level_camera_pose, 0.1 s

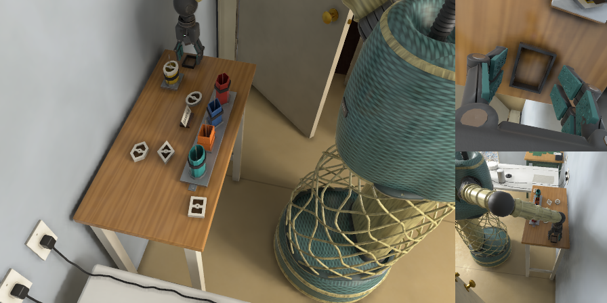R -141 937 1179, 0 100 0, -97 0 25, 72. Base. Camera 1811, 1 80 60, 100 -1 0
R465734545500600500403500525072 B500500500

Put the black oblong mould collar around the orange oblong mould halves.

R465737545499600500403499525067
